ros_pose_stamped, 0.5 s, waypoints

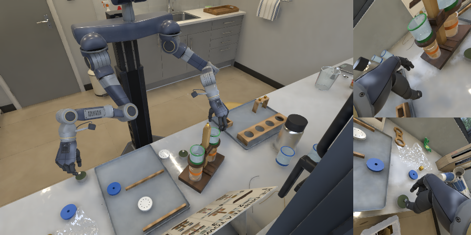R 409 -471 84, 0 -1 -100, 88 -48 1, 17, tips 15 24 124, 15 69 126, 6 44 74, -9 40 66, -21 39 59. L 544 199 121, 0 0 -100, -100 2 0, 72, tips 15 -3 124, 24 -90 126, 7 -90 125, -10 -40 66, -21 -39 60. Base. Camera 1077 -365 800, -65 40 -64, 53 85 -1
right_pose: {position: {x: 0.4094, y: -0.4707, z: 0.0835}, orientation: {x: 0.861, y: 0.508, z: -0.001, w: 0.006}}
right_gripper: {position: 0.0170}
right_thumb: {thumb_x: 0.0151, thumb_y: 0.0242, thumb_z: 0.1242}
right_index: {index_x: 0.0154, index_y: 0.0686, index_z: 0.1257}
right_middle: {middle_x: 0.0063, middle_y: 0.0438, middle_z: 0.0745}
right_ring: {ring_x: -0.0095, ring_y: 0.0399, ring_z: 0.0662}
right_little: {little_x: -0.0212, little_y: 0.0390, little_z: 0.0594}
left_pose: {position: {x: 0.5437, y: 0.1985, z: 0.1206}, orientation: {x: 0.701, y: -0.713, z: 0.000, w: 0.002}}
left_gripper: {position: 0.0725}
left_thumb: {thumb_x: 0.0149, thumb_y: -0.0028, thumb_z: 0.1245}
left_index: {index_x: 0.0241, index_y: -0.0902, index_z: 0.1256}
left_middle: {middle_x: 0.0067, middle_y: -0.0904, middle_z: 0.1254}
left_ring: {ring_x: -0.0098, ring_y: -0.0400, ring_z: 0.0657}
left_little: {little_x: -0.0215, little_y: -0.0388, little_z: 0.0595}
base: {forward: 0.0000, left: 0.0000, turn_left: 0.000}

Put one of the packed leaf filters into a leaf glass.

right_pose: {position: {x: 0.4016, y: -0.4735, z: 0.0648}, orientation: {x: 0.861, y: 0.509, z: -0.001, w: 0.006}}
right_thumb: {thumb_x: 0.0151, thumb_y: 0.0241, thumb_z: 0.1242}
right_index: {index_x: 0.0153, index_y: 0.0688, index_z: 0.1257}
right_middle: {middle_x: 0.0063, middle_y: 0.0437, middle_z: 0.0745}
right_ring: {ring_x: -0.0095, ring_y: 0.0399, ring_z: 0.0664}
right_little: {little_x: -0.0209, little_y: 0.0391, little_z: 0.0589}
left_pose: {position: {x: 0.5436, y: 0.1982, z: 0.1207}, orientation: {x: 0.701, y: -0.713, z: 0.000, w: 0.002}}
left_gripper: {position: 0.0730}
left_thumb: {thumb_x: 0.0149, thumb_y: -0.0029, thumb_z: 0.1245}
left_index: {index_x: 0.0240, index_y: -0.0903, index_z: 0.1256}
left_middle: {middle_x: 0.0067, middle_y: -0.0905, middle_z: 0.1254}
left_little: {little_x: -0.0215, little_y: -0.0389, little_z: 0.0596}
